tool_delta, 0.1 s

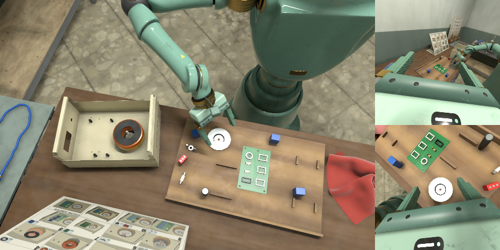R 71 813 323, 38 81 -45, -77 1 -63, 93. L 588 489 297, -91 13 -40, -40 6 92, 110. Camera 892, -4 92 40, 100 4 0

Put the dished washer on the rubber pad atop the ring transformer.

R494500508500500500500 L500500500
